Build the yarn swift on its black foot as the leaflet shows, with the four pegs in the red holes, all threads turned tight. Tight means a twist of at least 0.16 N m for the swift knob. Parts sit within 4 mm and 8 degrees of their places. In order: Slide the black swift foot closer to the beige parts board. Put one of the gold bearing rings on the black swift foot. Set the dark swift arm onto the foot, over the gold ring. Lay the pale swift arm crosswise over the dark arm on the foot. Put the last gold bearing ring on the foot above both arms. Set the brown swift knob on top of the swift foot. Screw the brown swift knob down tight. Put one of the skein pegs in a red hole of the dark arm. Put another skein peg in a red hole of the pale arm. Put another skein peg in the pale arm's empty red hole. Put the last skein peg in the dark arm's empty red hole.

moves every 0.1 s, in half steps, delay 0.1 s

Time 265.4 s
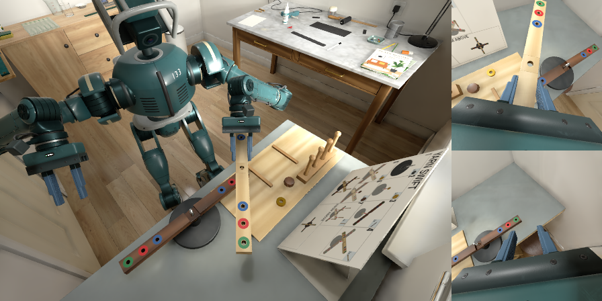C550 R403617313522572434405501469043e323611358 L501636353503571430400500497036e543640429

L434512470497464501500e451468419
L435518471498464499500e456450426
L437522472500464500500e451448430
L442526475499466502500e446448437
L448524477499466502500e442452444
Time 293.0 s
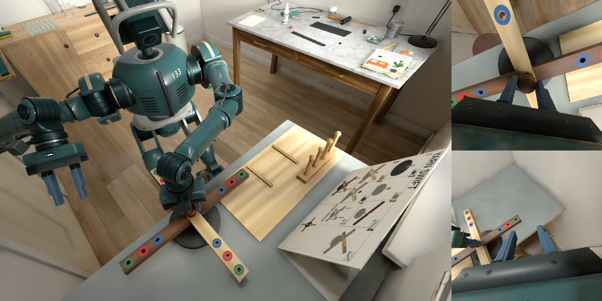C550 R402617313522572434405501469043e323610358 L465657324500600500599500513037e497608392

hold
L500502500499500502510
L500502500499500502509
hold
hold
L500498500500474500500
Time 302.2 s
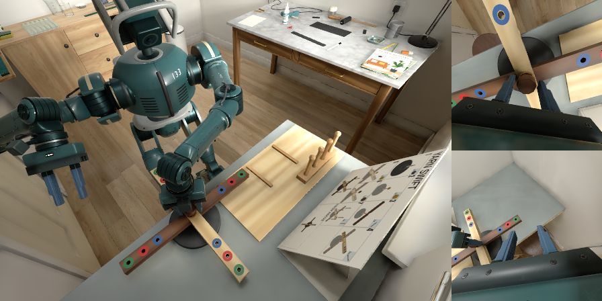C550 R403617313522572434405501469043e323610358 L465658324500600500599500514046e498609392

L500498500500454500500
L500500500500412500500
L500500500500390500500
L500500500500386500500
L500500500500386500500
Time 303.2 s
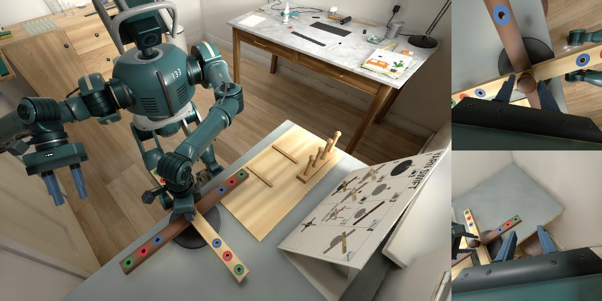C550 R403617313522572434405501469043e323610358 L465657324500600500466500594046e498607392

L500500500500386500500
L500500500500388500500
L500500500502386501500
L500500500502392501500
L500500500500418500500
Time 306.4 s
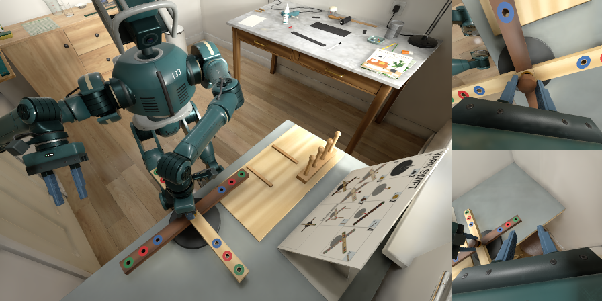C550 R402617313522572434405501469043e323610358 L465658325500600500499500400037e497604393

L501500498500614500500
L501500498498614499500
L501500498498612499500
L501500498500614500500
L501500498500614500500
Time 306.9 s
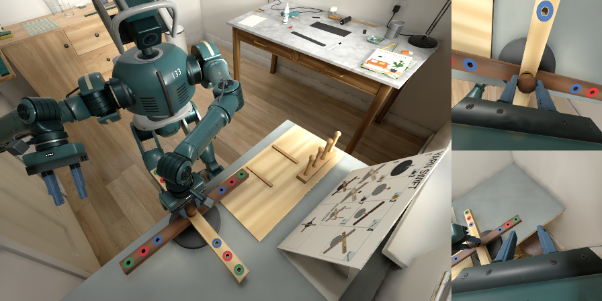C550 R402617313522571434405501469043e323610358 L465658325500600500413500450037e497606393

L501500498498608499500
L501500498498582499500
L501500498500554500500
L501500498500540500500
L501500498500538500500
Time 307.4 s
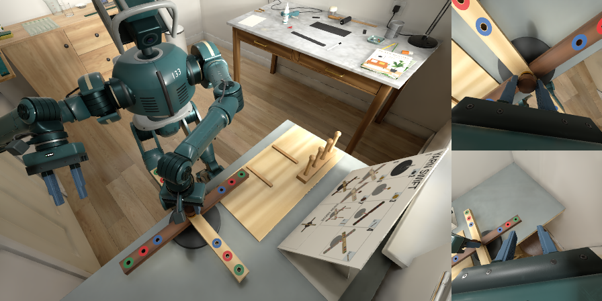C550 R402617313522571434405501469043e323610358 L465658325500600501403500523037e497606392

L501500498500538500500
L501500498498538499500
L501500498499538502500
L501500498500536500500
L500500500500536500500
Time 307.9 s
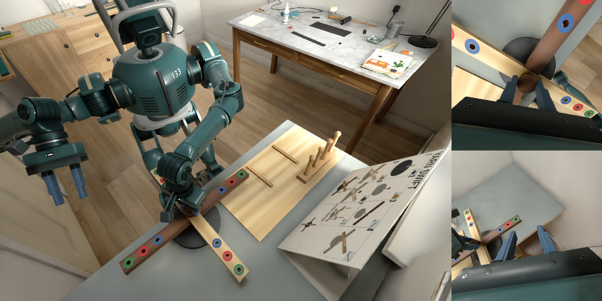C550 R402617313522571434405501469043e323610358 L465658325500600500417500555037e497607392

L500500500500538500500
L500500500498538499500
L500500500500542500500
L500500500500568500500
L500500500498596499500
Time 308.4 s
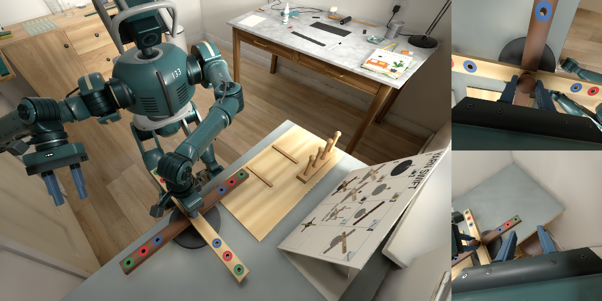C550 R402617313522572434405501469043e323610358 L465658325500600500443500582037e498607392

L500500500500610500500
L500500500500612500500
L500500500500614500500
L500500500500614500500
L500500500500614500500
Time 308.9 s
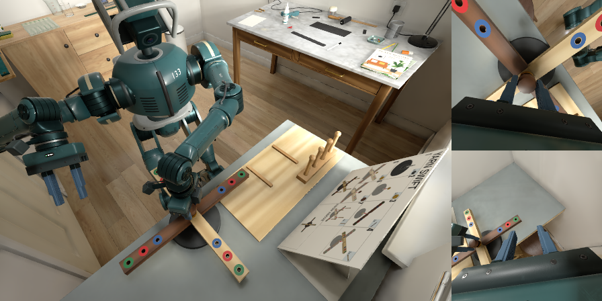C550 R402617313522572434405501469043e323610358 L465658324500600500540500592037e497608392

L500500500500612500500
L500500500500612500500
L500500500500606500500
L500500500499568502500
L500500500499526502500
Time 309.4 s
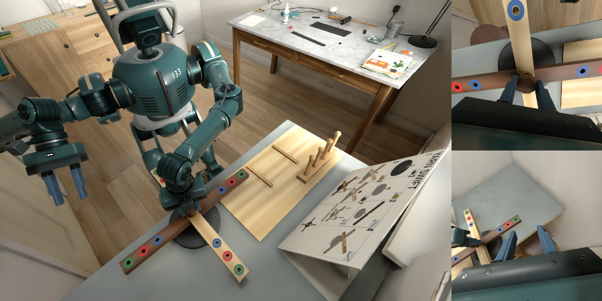C550 R402617313522572434405501469043e323610358 L465658324500600500598500518037e497608392

hold
hold
L500500500500500500510
hold
hold
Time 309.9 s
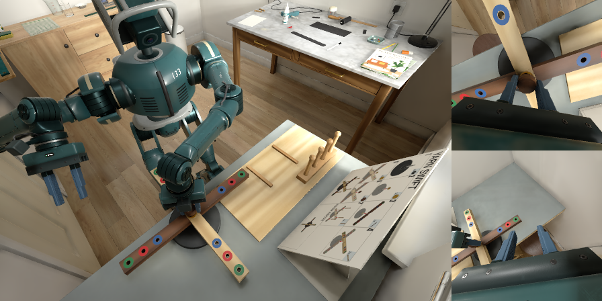C550 R403617313522572434405501469043e323610358 L465658324500600500599499514044e497608392

hold
L500500500500492500500
L500500500500452500500
L500500500500412500500
L500500500500392500500
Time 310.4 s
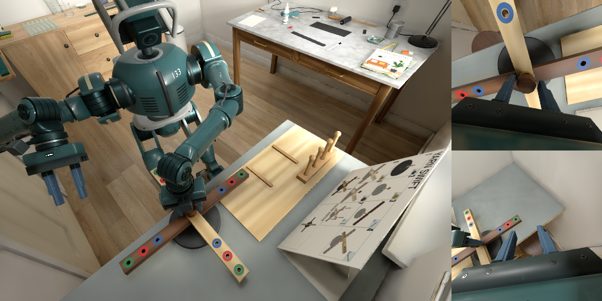C550 R403617313522572434405501469043e323610358 L465658324500600500593500536047e497608392

L500500500500388500500
L500500500500388500500
L500500500500386500500
L500500500500386500500
L500500500500388500500
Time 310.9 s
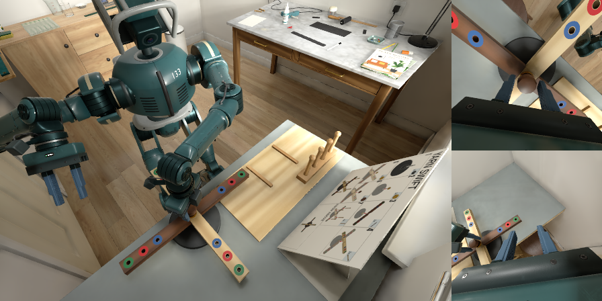C550 R402617313522572434405501469043e323610358 L465658324500600500517500599047e497608392

L500500500500386500500
L500500500500386500500
L500500500500388500500
L500500500500392500500
L500500500500416500500
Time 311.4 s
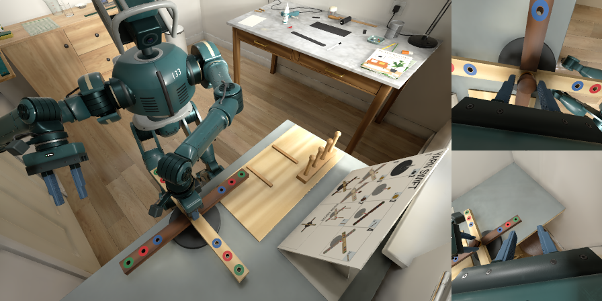C550 R402617313522572434405501469043e323610358 L465658324500600500424500565047e497607392

L500500500500444500500
L500500500500460500500
L500500500500462500500
L500500500500464500500
L500500500500464500500
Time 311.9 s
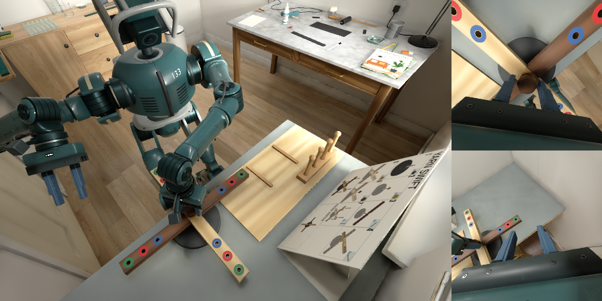C550 R402617313522572434405501469043e323610358 L465658324500600500402500522047e497607392

L500500500500462500500
L500500500500462500500
L500500500500464500500
L500500500500464500500
L500500500500464500500
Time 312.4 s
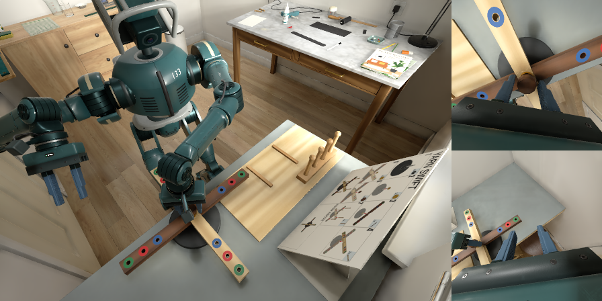C550 R402617313522572434405501469043e323610358 L465658324500600500401500487047e497606392

L500500500500458500500
L500500500500432500500
L500500500500404500500
L500500500500390500500
L500500500500386500500
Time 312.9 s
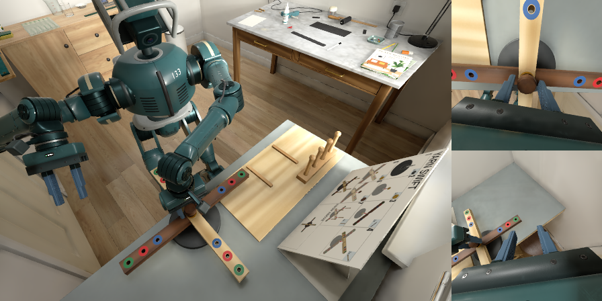C550 R402617313522572434405501469043e323610358 L465658324500600500427500432047e497606393

L500498500500386500500
L500498500500388500500e498486503
L500500500500388500500
L498500499500394500500
L500500500502432501500
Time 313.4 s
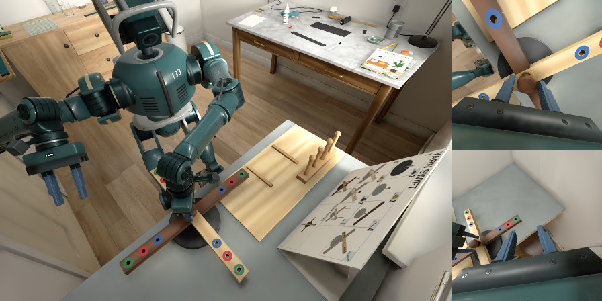C550 R402617313522572434405501469043e323610358 L465658324501600500522500402047e497603393

hold
hold
L500500500500500500483
hold
hold
